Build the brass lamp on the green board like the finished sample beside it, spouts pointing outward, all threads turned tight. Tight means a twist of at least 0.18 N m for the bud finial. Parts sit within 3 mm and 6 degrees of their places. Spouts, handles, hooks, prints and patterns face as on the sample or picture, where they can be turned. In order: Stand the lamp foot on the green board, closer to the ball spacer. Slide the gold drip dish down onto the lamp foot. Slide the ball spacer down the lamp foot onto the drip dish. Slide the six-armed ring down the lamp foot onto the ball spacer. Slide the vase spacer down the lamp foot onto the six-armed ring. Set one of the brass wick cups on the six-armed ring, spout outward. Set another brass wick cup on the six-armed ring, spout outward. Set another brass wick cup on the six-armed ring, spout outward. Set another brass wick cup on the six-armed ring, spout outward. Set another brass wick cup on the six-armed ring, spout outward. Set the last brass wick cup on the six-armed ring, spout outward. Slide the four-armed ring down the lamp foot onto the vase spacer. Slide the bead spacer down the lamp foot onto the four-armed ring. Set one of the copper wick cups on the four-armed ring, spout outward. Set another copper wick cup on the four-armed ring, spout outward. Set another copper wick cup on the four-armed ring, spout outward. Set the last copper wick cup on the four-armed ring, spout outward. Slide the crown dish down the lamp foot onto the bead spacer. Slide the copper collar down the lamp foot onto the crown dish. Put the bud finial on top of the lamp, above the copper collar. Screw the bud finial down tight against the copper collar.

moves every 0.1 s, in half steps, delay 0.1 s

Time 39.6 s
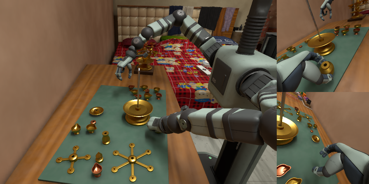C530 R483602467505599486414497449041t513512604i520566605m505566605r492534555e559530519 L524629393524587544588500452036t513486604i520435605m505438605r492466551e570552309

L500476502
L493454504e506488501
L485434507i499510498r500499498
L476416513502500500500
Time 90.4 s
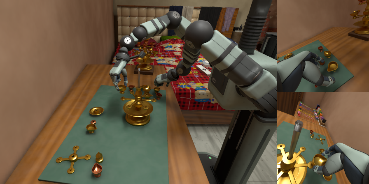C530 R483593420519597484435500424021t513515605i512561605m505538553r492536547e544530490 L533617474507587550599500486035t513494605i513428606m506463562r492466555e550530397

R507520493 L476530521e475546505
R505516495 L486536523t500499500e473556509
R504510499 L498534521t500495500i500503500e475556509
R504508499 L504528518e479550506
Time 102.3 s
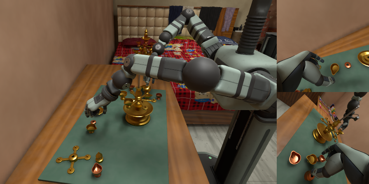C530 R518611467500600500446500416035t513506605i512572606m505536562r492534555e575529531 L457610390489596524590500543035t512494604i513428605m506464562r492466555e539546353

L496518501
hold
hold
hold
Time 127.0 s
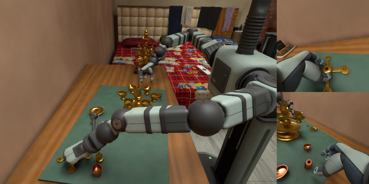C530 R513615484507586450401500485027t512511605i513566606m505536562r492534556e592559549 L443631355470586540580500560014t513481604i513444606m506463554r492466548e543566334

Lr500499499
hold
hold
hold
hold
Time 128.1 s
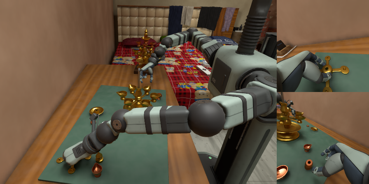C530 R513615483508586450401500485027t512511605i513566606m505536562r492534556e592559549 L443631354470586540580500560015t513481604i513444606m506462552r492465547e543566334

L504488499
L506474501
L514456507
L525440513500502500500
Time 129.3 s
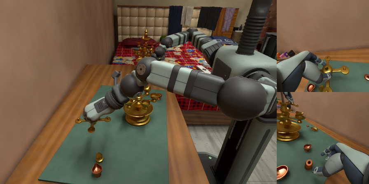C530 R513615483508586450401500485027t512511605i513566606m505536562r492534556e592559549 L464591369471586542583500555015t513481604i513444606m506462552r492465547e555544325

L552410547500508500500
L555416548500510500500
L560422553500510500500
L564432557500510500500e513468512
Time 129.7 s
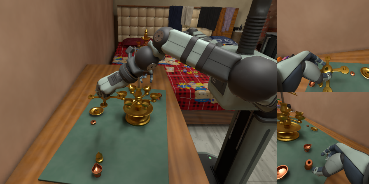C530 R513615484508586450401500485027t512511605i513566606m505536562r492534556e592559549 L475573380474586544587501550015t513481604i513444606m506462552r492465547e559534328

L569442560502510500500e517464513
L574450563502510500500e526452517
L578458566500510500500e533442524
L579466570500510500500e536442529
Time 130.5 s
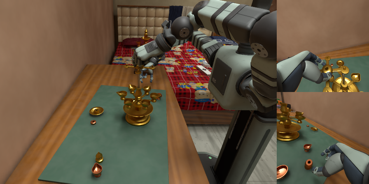C530 R513615484508586450401500485027t512511605i513566606m505536562r492534556e592558549 L503560408479585548592501539015t514481604i513444606m506462552r491464547e568516338

L508508519
hold
hold
hold
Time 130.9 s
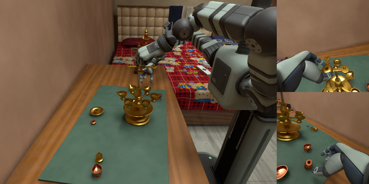C530 R513615484508586450401500485027t512511605i513566606m505536562r492534556e592558549 L504561411480585549593501538015t514481604i513444606m506462552r491464547e567515340

hold
hold
L501498496
L501498496
hold
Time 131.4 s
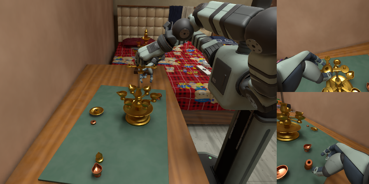C530 R513615484508586450401500485027t512511605i513566606m505536562r492534556e592558549 L503561410480585549593501538015t514481604i513444606m506462552r491464547e567516339

hold
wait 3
L499500506500502500500
L495502517498502500500
L493504526498504500500
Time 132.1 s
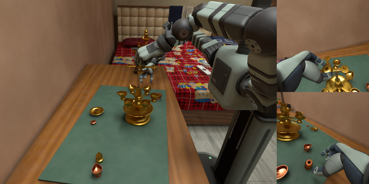C530 R513615484508586450401500485027t512511605i513566606m505536562r492534556e592558549 L503562412480585548593501537015t514481604i513444606m506462552r491464547e566515341

L491506528t501482495
L496510519500502502500
L499512506
L502514498
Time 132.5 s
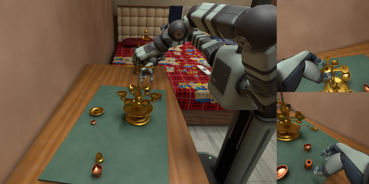C530 R513615484508586450401500485027t512511605i513566606m505536562r492534556e592558549 L501564417480585548594502535015t514481604i513444606m506462552r491464547e564515345

L503512495
L504510497
L502510498
L502506498
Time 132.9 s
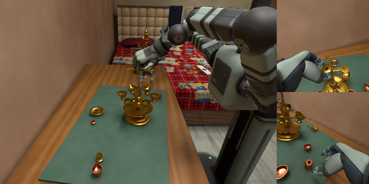C530 R513615484508586450401500485027t512511605i513566606m505536562r492534556e592558549 L501567416480585548594502535015t514481604i513444606m506462552r491464547e563516344

hold
hold
R505508493 L504508497t500483496i502517495
R505520487 L504520497t500484496i502516495
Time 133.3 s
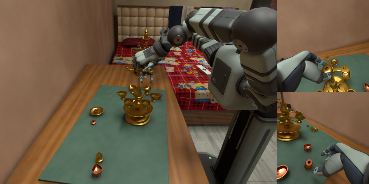C530 R513615483507586450401500485027t512511605i513566606m505536562r492534556e591558549 L501568416480585548594502535015t514481604i512444606m506462552r491464547e563517344

R508534480 L502536498t500485497i502515496
R509544474502500502500t500502500i500498500 L502550498t501486497
R507544474t500505500i500495500 L502560498i503514496
R506534478i500494500 L504562497t501486497i502514496
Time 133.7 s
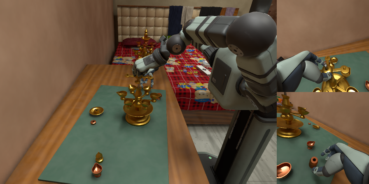C530 R514623479507587451401500485026t512512605i513566606m505536562r492534556e588557548 L501576417480585548594502535015t513481605i512444606m506462552r491464547e560519345

R505524483t500505500i500494500 L504552497i502513496
R504514489t500505500i500493500 L504536497e480522500
R503506493t500505500i500493500 L504524497
Rt500505500i500493500 L502516498t501490498i502510498
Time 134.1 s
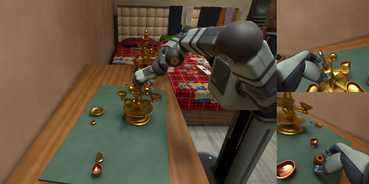C530 R515628476507587451401500485015t512519605i513557606m505536562r492534556e584556547 L501587417480585548594502535015t513481605i512444606m506462552r491464547e555524345

Rt500505500i500493500 Lt500497499i500503499
Rt500505500i500493500 Lt499500500i500499500
Rt500502499i500496499 Lt499501500
Rt501506498i501493497m500500499r500500499 Lt499501500i500499500
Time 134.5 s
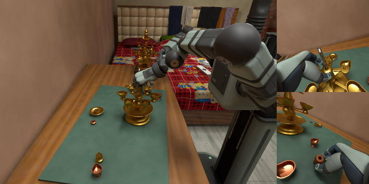C530 R515628476507587451401500485010t512521605i513552606m505536562r492534556e583556547 L501588416480585548594502535017t513483605i512443606m506462552r491464547e555524345

Rm500500498r500500497 Lt500501500
Rt501508498i501494498m500500497 L504498497t500503500i500497500
Rt501507499 Lt500506500i500492500m500501503r500501502
Rm500500497r500500498 Lt499509500i500490500m500501505r501502505
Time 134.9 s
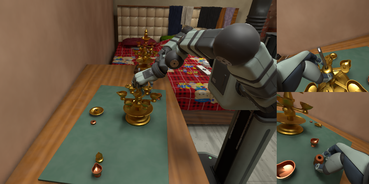C530 R515628476507587451401500485008t513523604i513551605m505536560r492534553e583556547 L501588416480585548594502535022t513485605i512440606m506463553r491464547e555524345

Rr500500498 Lt499506500m499500506r501502506
Lt500502500m499500505r500502506
R502496500 L504496497t500499500m500500505r500501504
R502486500m500501499r500501499 L505488493t500498500r500500503
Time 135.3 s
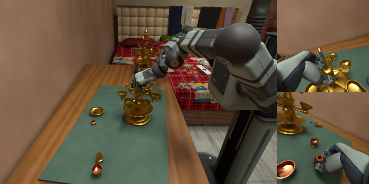C530 R515628476507587451401500485008t513523604i513551605m505536558r492534551e584556547 L501588416480585548594502535030t513491605i512432606m505463560r492467554e555524345

R502474498 L507478484m500500503
R501450494498498500500 L507468472498502498500
R500430488498496498500 L504464456496504499500
R494410481498492498500t501507498i501493498m500500499 L493470436491508498500
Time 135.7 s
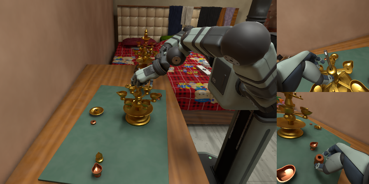C530 R514619475508586450401500484008t513523604i513551605m505537557r492535550e586554547 L502582411481586547594502534029t513489605i512432606m505463562r492466555e559523339

R488402472498490500500t501508498i501492498r500500499 L483486416487510496500
R476404460498486500500t501509498i502491498m500500498r500501498 L473496404485512495500
R465410450496484499500t501510498i502489497m500500498 L469504398482514493500
R462416440496482499500t501511497i502489496m500500498r500501498 L466514399478516494500e517536452
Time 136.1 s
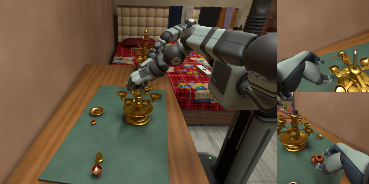C530 R510599468513585449403500474008t513524604i514550606m505537555r492536549e581541541 L497581392489592539597501525029t513489605i512432606m505463562r492466555e566527326

R465418436498484498500t501512497i501488496m500500498 L464524401478516494500
R470418433498486498500i501489496 L463538407477514496500
R474416430498488500500r500500499 L464546411477514496500
R478418429498488500500 L462550414477514496500
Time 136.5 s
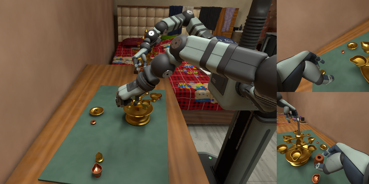C530 R503582453520584450407500464008t512524604i513550605m506538553r492536547e573529530 L489589371496597524599500514029t513489605i512432606m505463562r492466555e567534320

R480420429498488500500 L460552414477512498500
R481420426498490500500 L460550414480512500500
R481422426498492500500 L460550414480512500500
R485430425498492500500 L461554416482510500500
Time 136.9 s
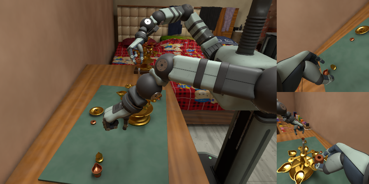C530 R499565438524584451410500457008t512524604i513550605m506538553r492536547e567521517 L481600352499600509600500505029t513489605i512432606m505463562r492466555e565539318

R490444431498492500500 L465556427484508499500i500501500
R499468443498494500500 L478552449488506500500
R505490462498496500500 L488540472492504500500
R507498482 L496522491
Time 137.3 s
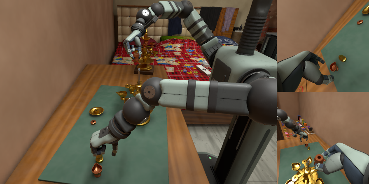C530 R498558425526583452412500452008t512524604i513550605m506538553r492536547e563518508 L475612340501600500600499501028t513489605i512433606m505463562r492466555e562543318

R504498497
L503498504
hold
hold
hold
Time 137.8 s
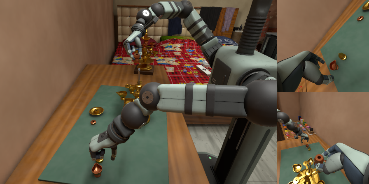C530 R498558424526583451412500452008t512524604i513550605m506538553r492536547e562518508 L475613340501600500600499500028t513489605i512433606m505463562r492466555e562544318

Rt503512497
R503498504 L503496504
R503500504 L503496505
hold
R503498504
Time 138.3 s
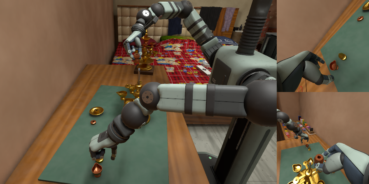C530 R498558424526583451412500452008t514523604i513550605m506538553r492536547e562518508 L475612340501600500600499500028t513489605i512433606m505463562r492466555e562544318

hold
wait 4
R507500495496500499500
R509500486491500496500
R512502479487500495500
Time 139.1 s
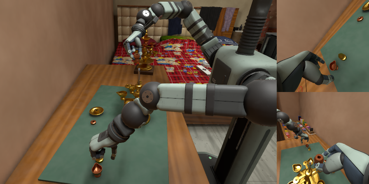C530 R499559424527582450412500452008t514523604i513550605m506538553r492536547e562519508 L475612340501600500600499500028t513489605i512433606m505463562r492466555e562544318

R514506477487500495500t501512497e482522510
R515512481489500496500 Le496508499
R510514490491500498500
R505514497
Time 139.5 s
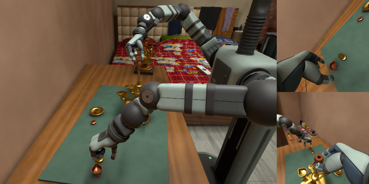C530 R501560419530576443412499452008t513523605i513550605m506538553r492536547e559522511 L475612341501600500600499500028t513489605i512433606m505463562r492466555e562545318

R504514499
R502514502 L502498502
R502514502
hold
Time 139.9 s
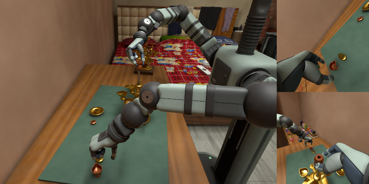C530 R501564418530576442412498452008t513523605i513550605m506538553r492536547e558524511 L475613340501600500600499500028t513489605i512433606m505463562r492466555e562545318

R502502502
hold
hold
R502510502t500511497i502490497 L492506502500500502500
R502526502 L482516500
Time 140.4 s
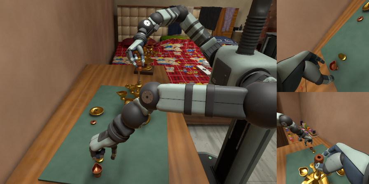C530 R501565418530576442412498452008t513523605i513550605m506538553r492536547e558524511 L475613341501600500600499500028t513489605i512433606m505463562r492466555e561545318

R502546502t500510497i501491497 L473534499
R502558502i501491497 L471546500t500499500i500502500
R502556502 L482550502t500495500i500506500
R504548501 L494546501
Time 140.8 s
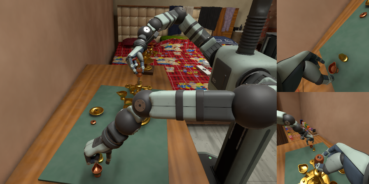C530 R501573418530576442412498452008t512524604i513550605m506537553r492536547e556527512 L469619340500600500600500500028t513489605i512433606m505463562r492466555e557548321

R504532501500500500500 L502534502t500495500i500507500
R504520501t501507498i501493498 L504522501t500495500i500508500
Rt500502500i500498500 L504510501t500495500i500503500
Rt500499500i500501500 Lt500499499i500504499
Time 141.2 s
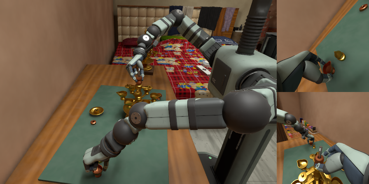C530 R501582418530576442412499452008t512523604i513551606m506537553r492536547e554530512 L468627340500600500600500500019t513484605i512440606m505463562r492466555e555552321

Lt500495499i501507498m500500499
Rt500499500 Lt500492498i501511497m500500497r500500497
Ri500501500 Lt500491499
Rt501497500i500503500 Lt501490498m500500497
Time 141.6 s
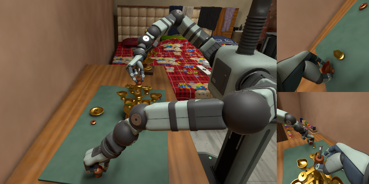C530 R501582418530576442412499452011t512522604i513552606m506537553r492536547e554530512 L469628340500600500600500500018t513483604i512442605m505463561r492466554e555552321

Rt501493500i500509500m500500502r500499502 Lm500500497r500500498
Rt501490500i500512500m500498504r500498505 Lr500500498
Rt500490500i500512500m500499506r500498506 Lt500492498m500500497r500500498
Rt500494500m500500505r500499505
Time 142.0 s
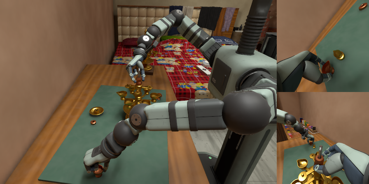C530 R501581418530576442412499452022t513514604i513562606m506536556r492534550e554530512 L469628340500600500600500500017t513483604i512442605m505463557r492466551e555552321

Rt500498500m500501505r500500504 Lt500491499m500500498r500500498
Rt500501500r500500503 Lm500500498
R499494506 L502490502
R496484513m500500501 L502478502m500500498r500499498
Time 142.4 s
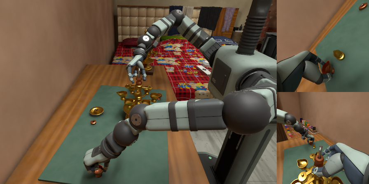C530 R501581418530576442412499452028t513511604i513567606m506537561r492534555e554530512 L469628340500600500600500500018t513483605i512442605m505463555r492466549e555551321

R493472524 L502460512
R489458537 L506444531500504500500
R496454552507494503500t500498500i500502500 L509428553500508500500
R511460567514488507500 L511416565500508500500t500491498m500499499r500499499
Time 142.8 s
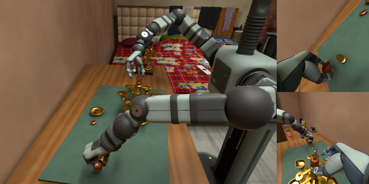C530 R499575424530576442412499452028t513512604i513567606m506537562r492534555e558527515 L469619344500600500600500499018t513483605i512442605m505463553r492465547e556546323

R526468578519482513500 L513410573500508500500e497462525
R538478586522478516500 L513410575500510500500e496462529
R545492583524474518500 L513412575500512500500
R551510571524474518500 L513414575500512500500
